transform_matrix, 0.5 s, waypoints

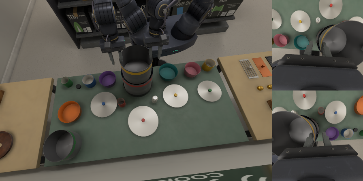R 312 -352 297, 26 0 -97, -8 -100 -2, 33. L 330 -156 298, 26 -4 -97, -10 -100 1, 33. Base. Camera 728 -319 831, -40 5 -92, 21 98 -4
right matrix: 0.962 -0.083 0.259 0.312 -0.084 -0.996 -0.004 -0.352 0.258 -0.018 -0.966 0.297; gripper: 0.033
left matrix: 0.961 -0.098 0.257 0.330 -0.091 -0.995 -0.037 -0.156 0.260 0.012 -0.966 0.298; gripper: 0.033
base: 0.000 0.000 0.000

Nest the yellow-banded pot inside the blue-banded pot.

right matrix: 0.962 -0.091 0.258 0.312 -0.089 -0.996 -0.022 -0.357 0.259 -0.002 -0.966 0.195; gripper: 0.030
left matrix: 0.961 -0.096 0.258 0.332 -0.093 -0.995 -0.022 -0.150 0.259 -0.003 -0.966 0.195; gripper: 0.030
